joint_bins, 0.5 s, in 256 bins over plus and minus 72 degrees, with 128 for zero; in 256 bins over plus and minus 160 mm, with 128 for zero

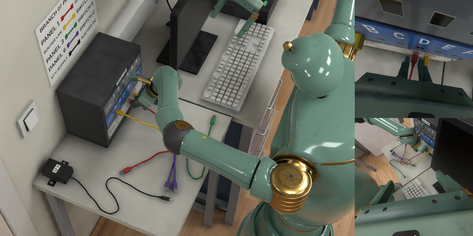R joints 7 103 13 120 -60 65 -60, 419 -277 307, 30 67 -67, 91 -41 0, 110. L joints 96 -2 -109 64 -139 72 59, 638 -34 69, 56 1 -83, 0 -100 -1, 22. Torso joints 326. Base. Camera 72 947 1526, 23 -54 -81, -92 -40 1

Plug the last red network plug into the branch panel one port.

128 128 128 128 128 128 128 255 145 140 124 169 119 156 158 52 128 128 128 128
